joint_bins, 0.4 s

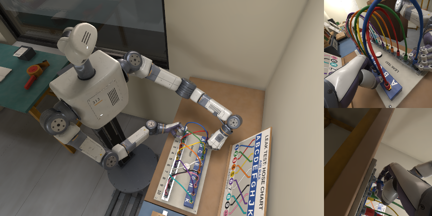R joints 24 -7 -94 73 -63 -49 20, 399 256 34, 97 3 -26, -1 100 8, 0, tips 14 38 104, 18 59 108, 6 45 63, -10 43 56, -22 42 50. L joints 44 31 -33 50 89 -98 -77, 530 275 62, -35 -11 -93, -8 99 -8, 0, tips 18 -37 124, 16 -59 125, 7 -45 62, -10 -43 56, -22 -42 51. Torso joints 848. Base. Camera 772 -244 1203, -44 39 -81, 75 66 -8

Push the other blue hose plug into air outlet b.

126 129 130 126 124 131 130 0 128 128 129 128 128 128 128 128 128 128 128 128 128 128 128 131 126 127 120 127 128 123 0 128 128 128 128 128 128 128 128 128 128 128 128 128 128 128 128 128 128 128
